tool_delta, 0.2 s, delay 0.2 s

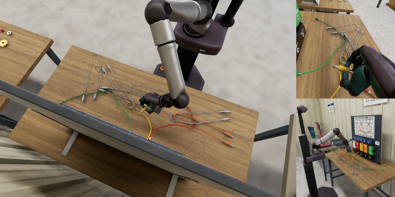R -19 864 281, -35 89 -30, -65 0 76, 2, tips 16 34 106, 19 57 108, 6 45 62, -10 43 56, -22 41 51. Base. Camera 998, 0 93 37, 100 0 0

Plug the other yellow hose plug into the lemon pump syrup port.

R584485527525500452498t504520487i504481487m500500500r500500500l500500500 B500500500
